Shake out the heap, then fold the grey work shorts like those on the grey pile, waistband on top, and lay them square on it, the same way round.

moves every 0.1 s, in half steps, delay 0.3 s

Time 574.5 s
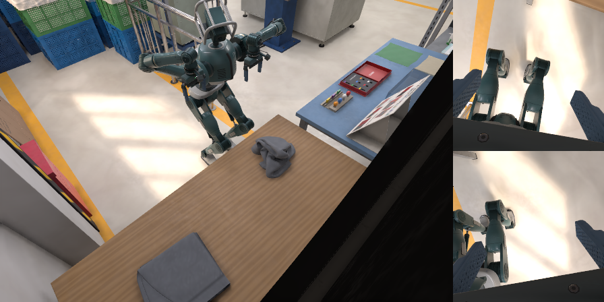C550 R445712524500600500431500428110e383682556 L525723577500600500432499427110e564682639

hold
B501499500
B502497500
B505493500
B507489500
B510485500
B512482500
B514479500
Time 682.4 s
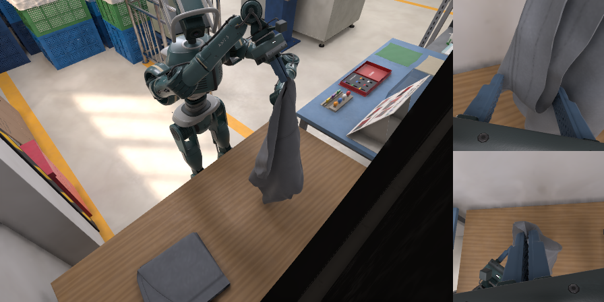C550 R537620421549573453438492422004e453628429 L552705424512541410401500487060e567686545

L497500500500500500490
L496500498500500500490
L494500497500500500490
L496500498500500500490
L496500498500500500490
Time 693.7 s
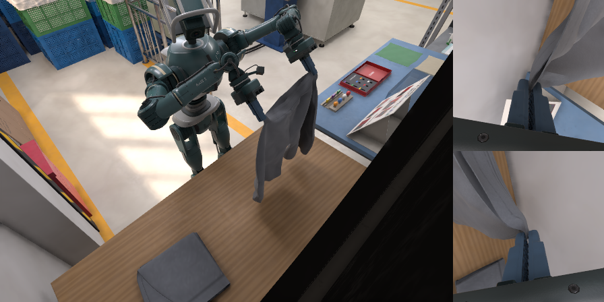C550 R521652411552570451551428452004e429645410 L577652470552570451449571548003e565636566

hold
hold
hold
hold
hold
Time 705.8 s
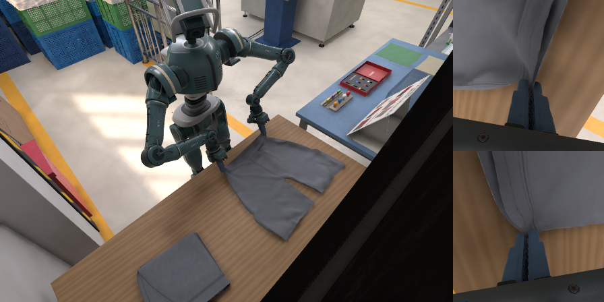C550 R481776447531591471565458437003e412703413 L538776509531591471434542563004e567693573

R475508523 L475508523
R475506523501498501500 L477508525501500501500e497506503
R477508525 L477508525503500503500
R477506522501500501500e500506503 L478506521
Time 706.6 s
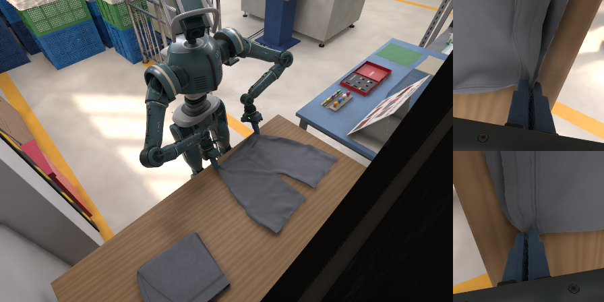C550 R471782456529592473567460437003e410708416 L529782518528592473433539564004e565698575

hold
hold
L500502500
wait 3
R499502501500500500510 L500500503500500500509
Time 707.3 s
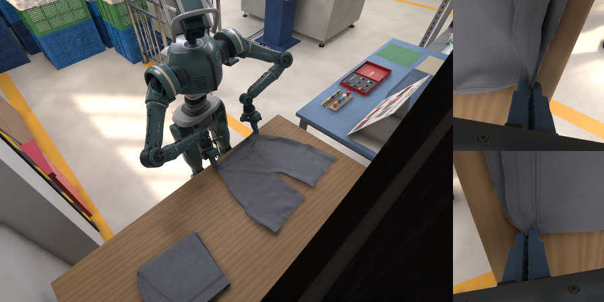C550 R471782457529592473567461437003e410708416 L529782518528592473433539564004e565698575

R499502501500500500509
L499500501
L500500500500500500497
L500500500500500500494
L500500500500500500494
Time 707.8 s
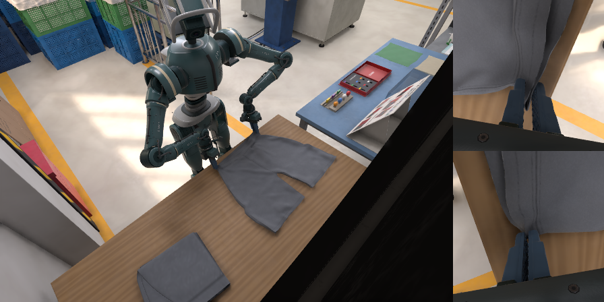C550 R471782457529592473567460437003e410708416 L529782519528592473433539564013e565699576

R499500501500500500512 L500500500500500500520
hold
L499500501
hold
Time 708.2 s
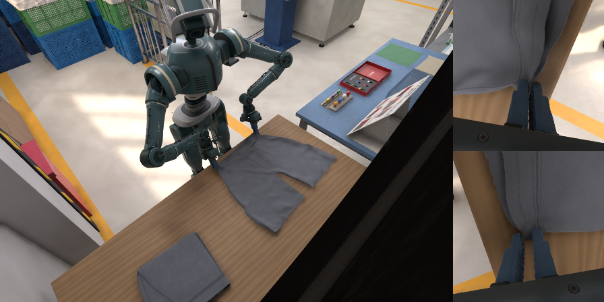C550 R471782457529592473567461437012e410708416 L528782519528592473433539564004e565699576

hold
hold
R499498501500500500503 L500498500500500500503
R497492503 L499492501
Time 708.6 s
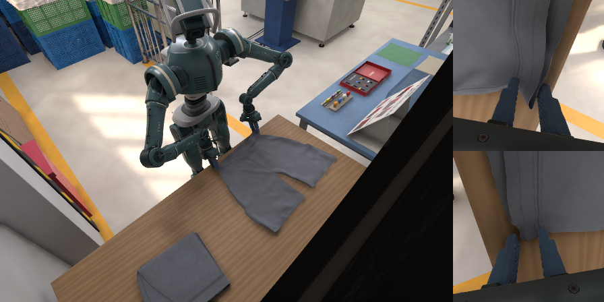C550 R471782457529592473567461437024e410708416 L528782519528592473433539564024e565699576

R496488504500500500503 L497488503500500500503
R497488503 L496488504
R497488503500500500504 L496488504500500500504
R497488503 L496488504
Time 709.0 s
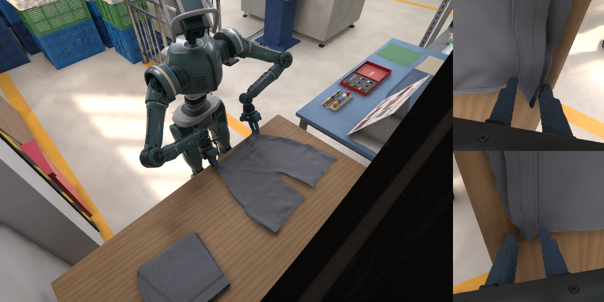C550 R470782457529592473567461437027e410708416 L528781519528592474433539564027e565698576

R494480506503500503508 L494480506501500501508
R493464510507500507500 L491464508506500506500
R493450510508500509508 L490452510508500509508
R491446511510500510500 L491448511510500510500
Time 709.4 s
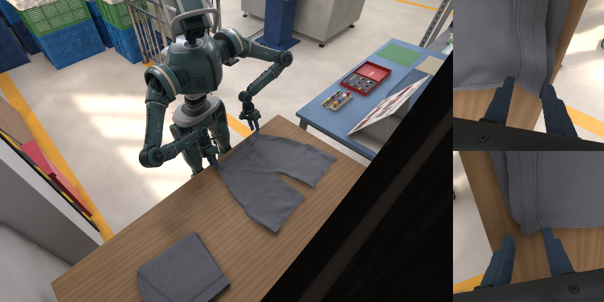C550 R469779458529592473567461437034e409707415 L527779520528592474433539564034e565698577

R494448506508500509503 L494448506510500510503e511462503
R501452499507502507500 L501452499508500509500e511460497
R507454493507502507503 L506464494506500506503e506472497
R512454492507500507500 L504484496
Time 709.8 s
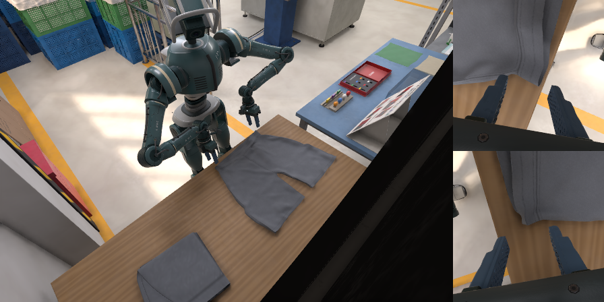C550 R467770460524595479569468435050e409703413 L525769522523595478431532565050e567693579

R509464495506500506500 L501496499
R503482497
hold
hold
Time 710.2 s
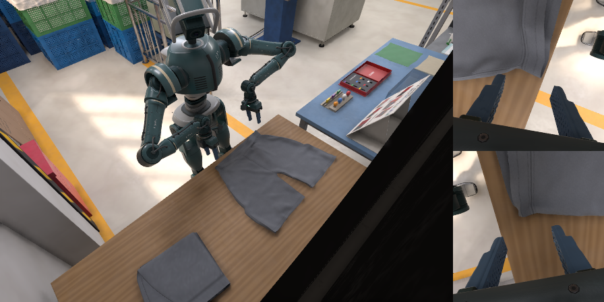C550 R468759459518597483570475433056e410698411 L526762521519597482430526566056e569687579

hold
R520492509503488506500 L523486492500488503503
R538482519507476510500 L546472484500476506500
R549474522510472513500e568482493 L557466479498470507500
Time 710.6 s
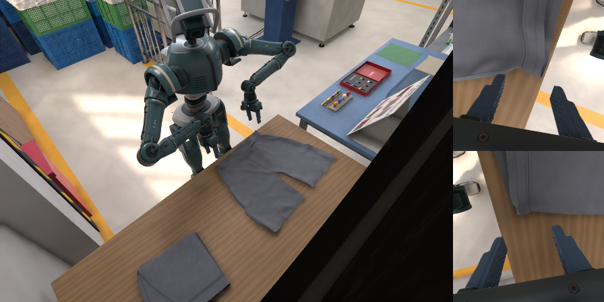C550 R469757459517597484571477433056e410696410 L526762521519597482430526566056e569687579

R546474522510472513497 L557468479497468508496
R545474524510472513500 L554466479497468508500
R542474524508472514500 L554466479498470507500
R543474522508470514500 L556466480498470507500
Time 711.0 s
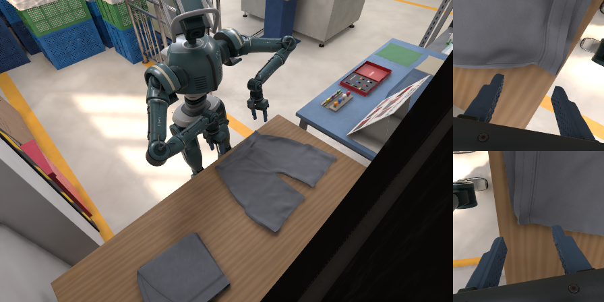C550 R476753463512599491582485445056e419695410 L535756518518597484419523553059e569682583

R545476524510470513500 L557468479498470507500
R544480532507470507500 L560476473497468506500
R543482542503470503500 L564482466496468504500e504486493
R544486546500470500500 L569484462494470503500e505488485
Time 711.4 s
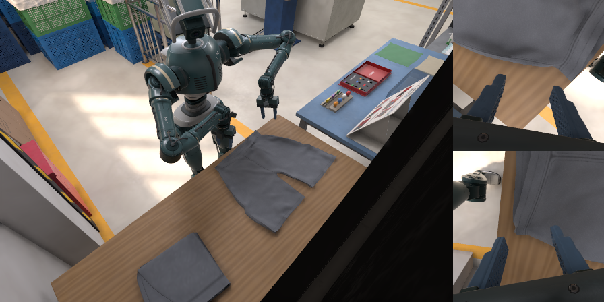C550 R485748468502600498593497463053e433692411 L547749514515598486407519532055e568677587

R544486546501470499497 L569486462494470503500e505492482
R543486545501470499497 L569486462496470504500e506492480
R543486545501470499500 L569484462496468504500
R543486548500470500500 L569484462494468503500
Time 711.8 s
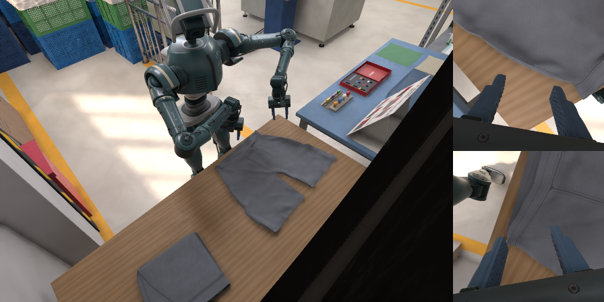C550 R494744477500600499599500485053e447690415 L561745507515598486402516510055e569674586

R543486548500470500500 L569484462494470503500
R541486546500470500500 L570486463494470503500
R543486545501470499500 L569486462494468503500
R543486545501470499500 L569486462494468503500
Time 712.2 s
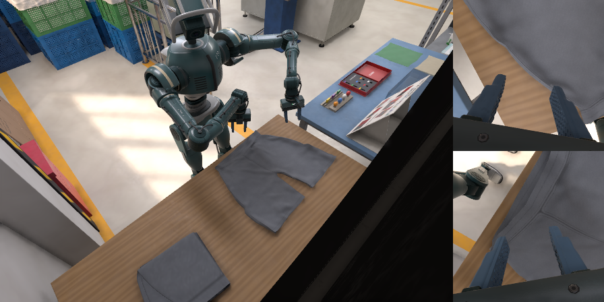C550 R503741487500600499600500507050e460689422 L576741499515598486402513486055e570673581

R544486546501470499500 L570484463496470501500
R544486546500468500500 L570484463496470501500e502494456
R541486546500468500500 L569484462494470503500e501492452
R541486546503470500500 L569484462494468503500
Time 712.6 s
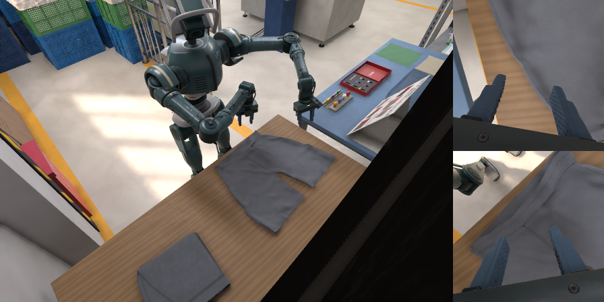C550 R511738497500600499596500530050e471687431 L591738491516598486407510463055e571673573

R541486546503470500500 L567486463496468504500
R543486545501470499500 L569486462496470504500
R544486546501470499500 L569486462494470503500
R543486548501470499500 L569486462496468501500
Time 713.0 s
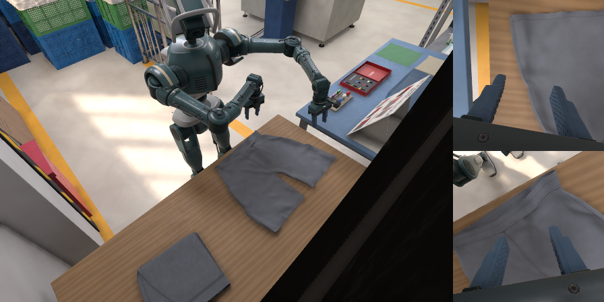C550 R519735506500600500588501548050e479684441 L604735485516598486416506446055e572672563

R539486543500472500500 L566486465496470501500
R525490526500482500500 L542490477497482500500
hold
hold
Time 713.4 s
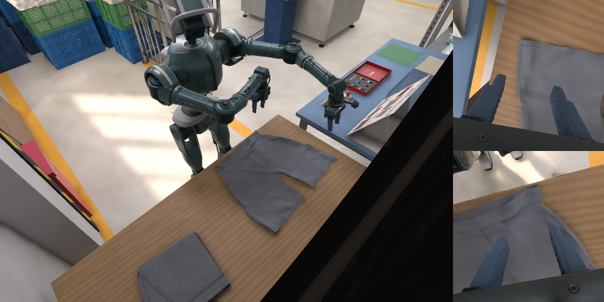C550 R529732517500600500573500569050e486682453 L620732476516598487433501426055e570673547

hold
R500502500
R500508500e500502497 L500508500e499502501
R500520500e500514497 L500520500e499516501
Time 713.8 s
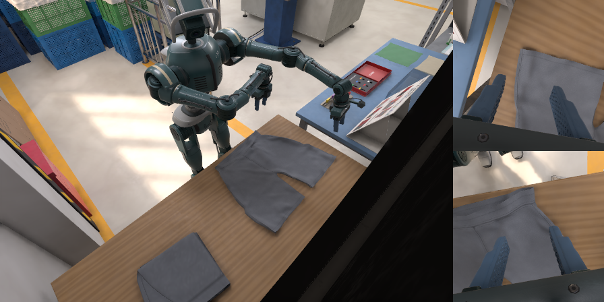C550 R531731519500600500569501572050e488680457 L624731474517598487437501422055e567673540

R500532500e500530497 L500532500e501532501
R500544500e499544499 L500544500e501544501
R500552500e499552499 L500552500e500550500
R500558500e499554499 L500558500e500552500
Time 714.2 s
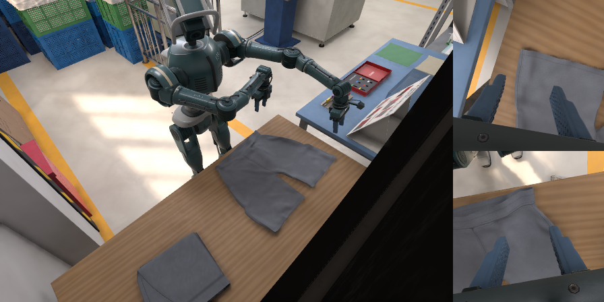C550 R531734519500600500569500572050e488682457 L624734474517598487437501422055e567674540

R500554500e499550499 L500556500e500550500
R500550500e499548499 L500552500e500550500
R500544500e499546499 L500544500e500546500
R500542500e499544499 L500540500e500542500
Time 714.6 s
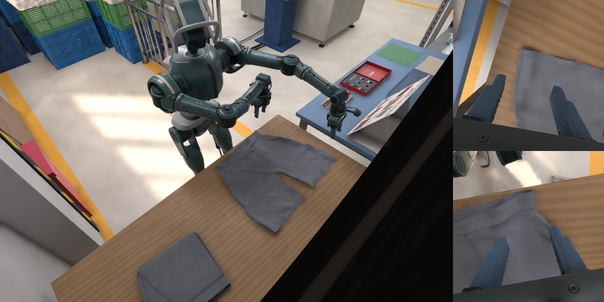C550 R531746519500600500569500572050e488692457 L624745474517598487437501422055e567685540

R500542500e500542500 L501542499e500542500
R500544500e500544500 L500544500e500544500
R500544500e500544500 L500544500e501544501
R500544500e500544500 L500542500e501544501
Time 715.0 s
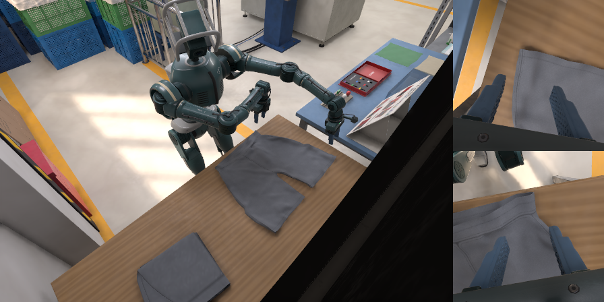C550 R531755519500600500569500572050e488702457 L624755474517598487437501422055e567695540

R500540500e500542500 L500538500e501542501
R500528500e501536499 L500528500e501536501
R500514500 L500516500
hold
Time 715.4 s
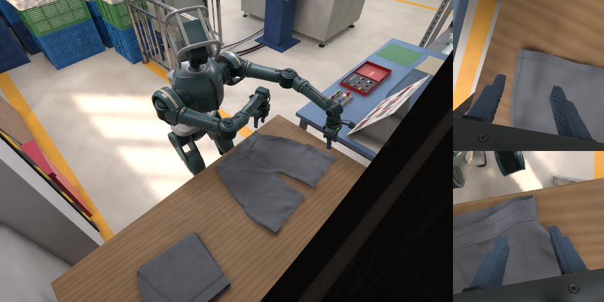C550 R531765519500600500569500572050e488711457 L624764474517598487437501422055e567704540

hold
hold
hold
R500504500 L500504500499500501497
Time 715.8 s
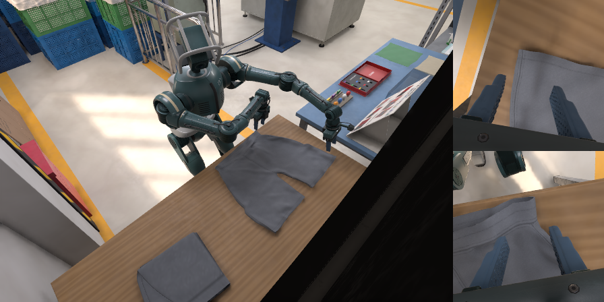C550 R531767519500600500569500572050e488716457 L624767474517598487437501422055e567709540

R499516501 L503516500
R498532504499500501500 L506530500499500501500
R498538504497500503500 L507540499497500503500
R498538504497500503497 L507540499
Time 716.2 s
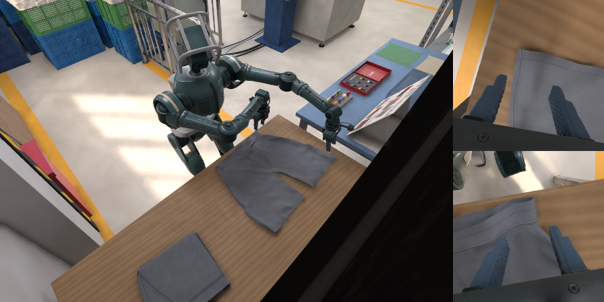C550 R531768519500600500569500572050e488716457 L624768474517598486437500422052e567709540

R497538503497500503500 L507538499496502501500
R497538503 L507536499496502501497
R498530504 L504528502
R499520501 L501518499
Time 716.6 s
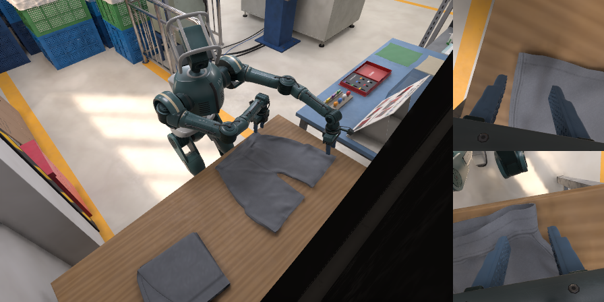C550 R531776520498600498569503572047e488719459 L625776474515598485437498422052e566713537

R500514500 L500514500
R500514500 L500516500
R500514500 L500514500
R500514500 L499514499
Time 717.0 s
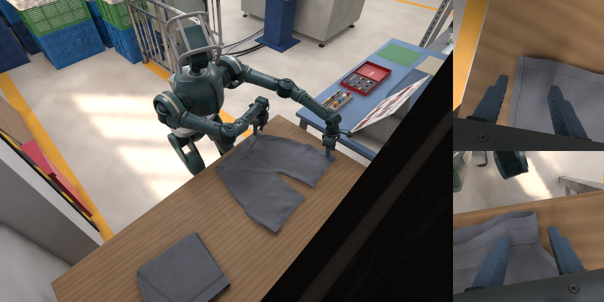C550 R531781521498600497569504572047e488722460 L626781474515597483436496423049e565716536

R500514500 L500514500
R500514500 L500514500
R500510500
R500504500499500501500
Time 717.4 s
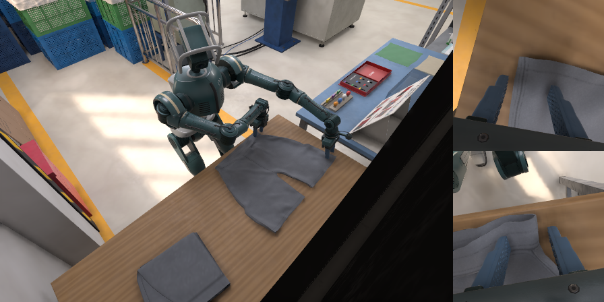C550 R531785520498600497569504572047e487724461 L626784474515597483436496423049e564718535

hold
hold
R499506499 L501504501
R499508499500500500495 L500506500500500500494
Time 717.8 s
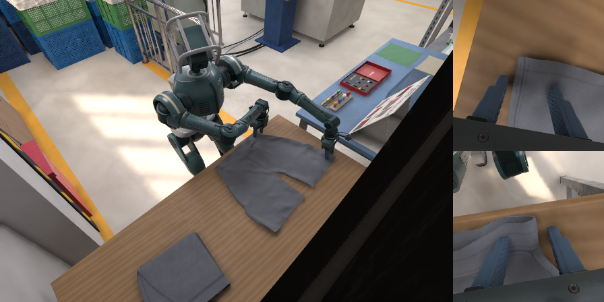C550 R531786520497600497569504572047e487725461 L626785474515597483436496423049e564719534

hold
R497508497500500500493 L500500497500500500491
R496508496 L500500497
R496508496500500500493 L497502497500500500493
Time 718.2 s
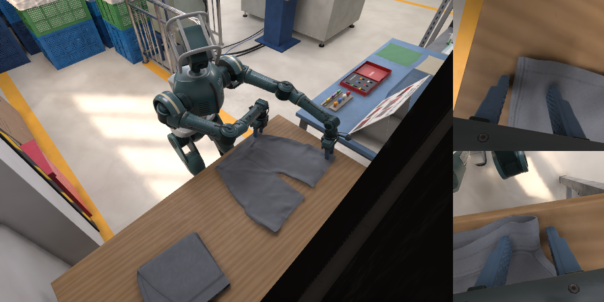C550 R531786521498600497569504572043e487725461 L626786474515597483436496423044e564719534

R496508496 L497502497
R497508497501500501493 L497502497500500500494
R497508497
R499508499501500499493 L499502499500500500494
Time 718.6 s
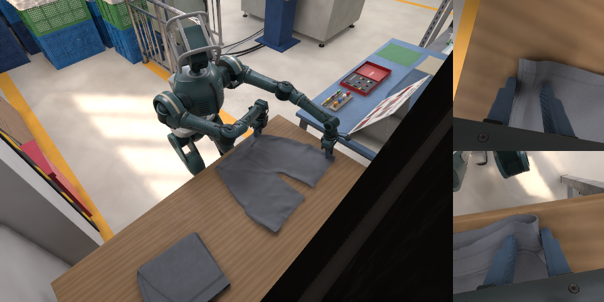C550 R530786520498600496569504572030e487725461 L625786474515597483436496423030e564719534

R497508497 L499502499
R499508499501500499494 L500502497501500501493
R497508497 L499502496
R497510497500500500495 L497502497500500500496
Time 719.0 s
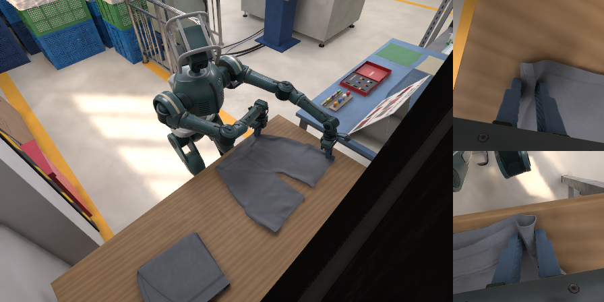C550 R530786519497600496569504572018e487725460 L625786473515597483436496423019e564719534

L499502499
R499510499 L500504500
R497510497 L499504496
R497510497 L497504497
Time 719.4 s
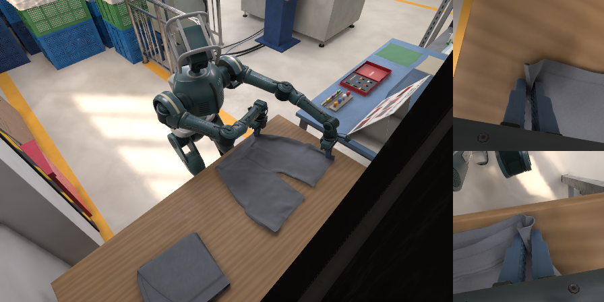C550 R529786519498600496569504572009e487725459 L624786473515597483436496423009e563719533

R497510497501500501500
hold
hold
hold
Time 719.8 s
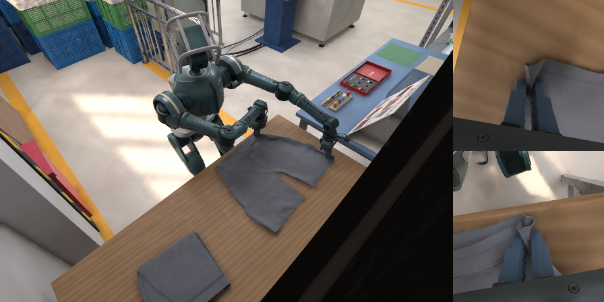C550 R529786519498600496569504572009e487725459 L624786472515597483436496423009e563719533

hold
R494504494501500499500 L494492494501500499500
R492496491503500497500 L488478490500502497500
R492492491504500496500 L486470488499502496500
R493486493506500494500 L488470490499502496495
R496484493506500494500 L486470488502500496500
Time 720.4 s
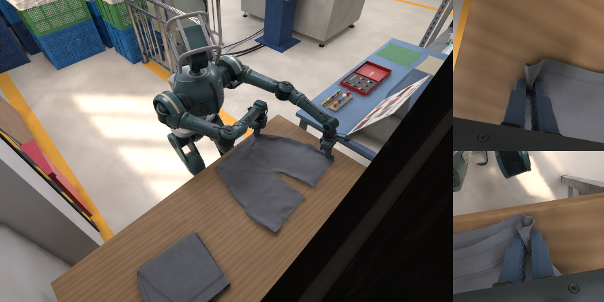C550 R529785518498600497569503572009e486725458 L624785472515597483436497423008e564719534

R496484493504500496500 L485470487502500496500e504476507
R494486494504500496500 L486470488499502496500
R493486493504500496500 L488470490499502496500
R493484493506500494500 L483466485499502496500
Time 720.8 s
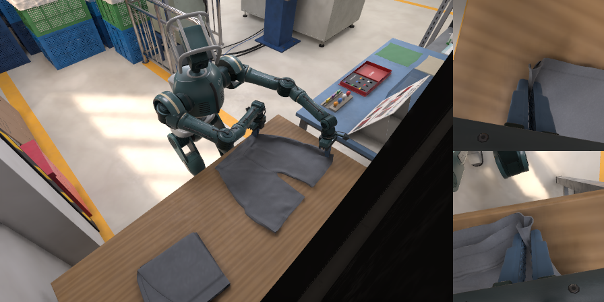C550 R527783516502600501569498573009e484724453 L621779469518597483435499424004e566716538

R492482491506500494500 L479460478497502497500
R490482490506500494500 L476458478497502497500
R490484490504500496500 L476460478496504496500
R492484491504500496500 L479458478496504496500
